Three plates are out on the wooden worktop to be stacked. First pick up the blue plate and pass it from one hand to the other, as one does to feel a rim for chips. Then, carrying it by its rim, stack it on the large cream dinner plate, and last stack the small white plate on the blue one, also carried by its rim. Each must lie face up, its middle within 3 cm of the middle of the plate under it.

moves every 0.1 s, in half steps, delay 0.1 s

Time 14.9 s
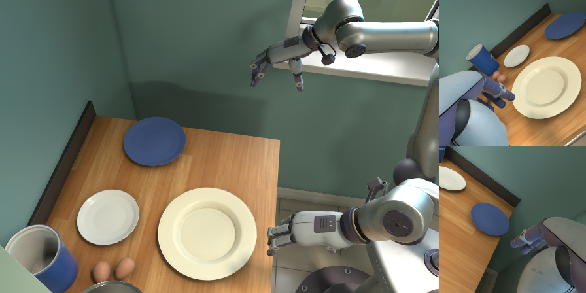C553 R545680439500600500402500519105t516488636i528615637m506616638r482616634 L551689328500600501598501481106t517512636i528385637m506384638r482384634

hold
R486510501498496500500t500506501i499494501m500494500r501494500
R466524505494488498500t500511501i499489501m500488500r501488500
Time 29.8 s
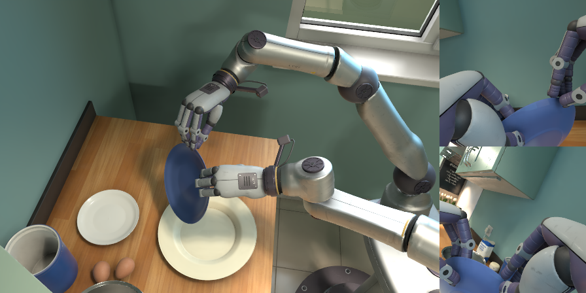C553 R490677383472578444438441448001t517538636i523557638m505554637r488554634 L499686365444574537582546533000t517458636i523442637m505444636r488444633

R500502500t500490501i501516500m500510500r499515500 Li499516493r500502499
Rt500489500i502516499m500515500r498521501
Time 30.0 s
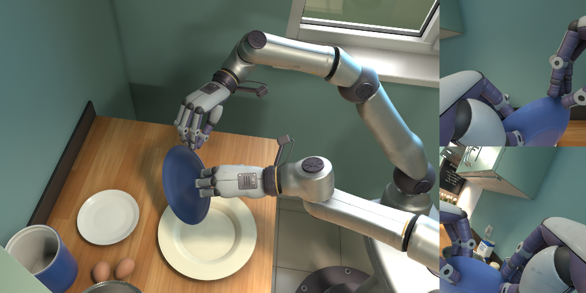C553 R490677383472578444438441448008t517535636i523560638m506559637r488558634 L499686365444574537582546533000t517458636i523442637m505444636r488445633

Rt500493500m500512500r499514500
Rt500498500i500504500m500509501
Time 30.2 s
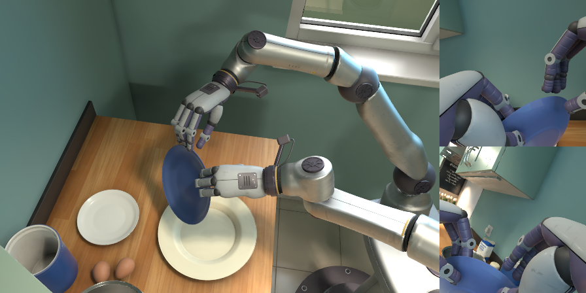C553 R490677383472578444438441448026t517527637i524572638m506568637r486571634 L499686365444574537582546533000t517458636i523442638m505444636r488445633

Rt500502500
hold
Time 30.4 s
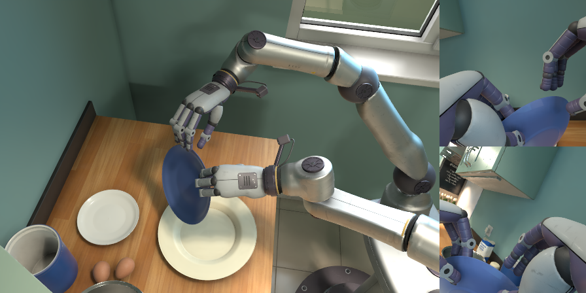C553 R490677383472578444438441448030t517527637i524574638m506573638r486574634 L499686365444574537582546533000t517458636i523442638m506444636r488445633

Rm500501500
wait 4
R502494504
R505474516 Lt502475489i499517492r500501500
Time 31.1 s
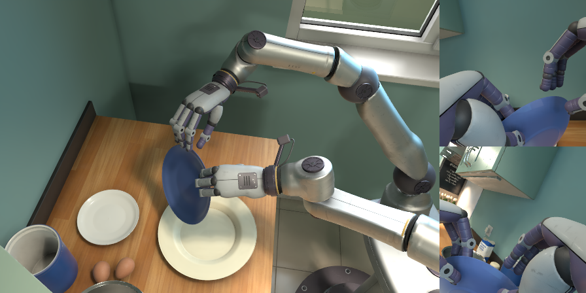C553 R490677383472578444438441448029t517528636i524574638m506574638r486574634 L499686365444574537582546533000t517458636i523442638m506444636r488445633

R506458526500502502500
R487474517499510510500 L502504498494500502500
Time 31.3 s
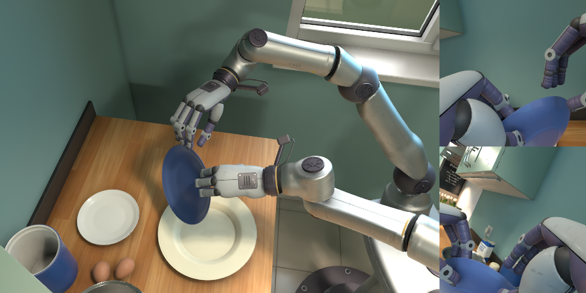C553 R491675385472578444438441449029t517528636i524574638m506574638r486574634 L499686365444574537582546533000t517458636i523442638m505444636r488445633

R466500503499516518500 L506510498488500505500
R455520492502520520500 L508518497484500505500
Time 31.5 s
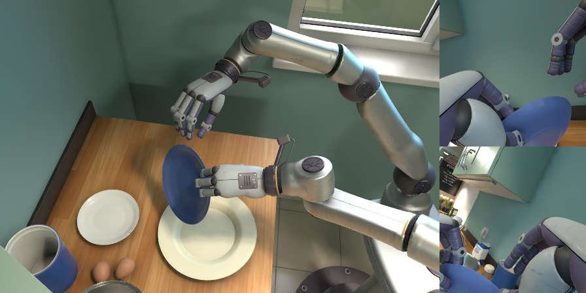C553 R490671387468577444439438451029t517528636i524574638m506574638r486574634 L499686365443574535582547532000t517457636i523442637m506444636r488444633

R451530488504522520500 L510522495480500506500
R449542486505522518500 L512530495474502506500
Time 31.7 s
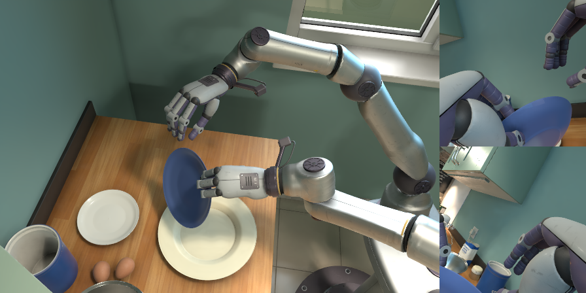C553 R484673386458574447440434455029t517528636i524574638m505574638r486574634 L500688364442575531581551530000t517457636i523442637m506444636r488444633

R447556486507522513500 L514534495471502508500
R451572486506518506500 L513538493471504510500
